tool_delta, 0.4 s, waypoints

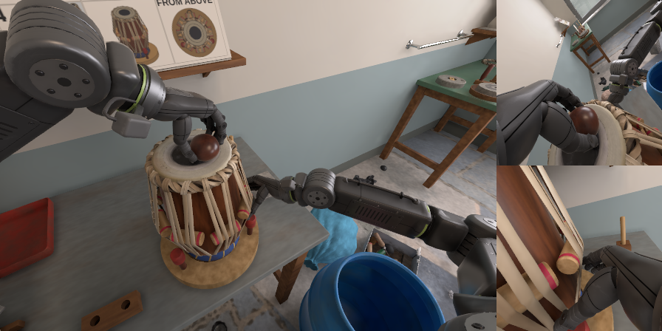R -18 441 339, -76 57 -30, -37 -1 93, 81, tips 12 -10 103, 18 89 104, 3 90 105, -10 90 102, -24 88 85. L -70 217 281, 10 99 10, -71 14 -69, 42, tips 13 -10 104, 17 -64 105, 3 -66 105, -11 -60 102, -23 -74 92. Base. Head -14 43. Camera 1289, 0 68 73, 100 0 0

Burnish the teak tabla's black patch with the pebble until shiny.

R499500499500500500500t501500501i500500500m500500500r500500500l500499501 L502529499500500500485t499466491i499518496m501511497r500504499l501500500 B500500500
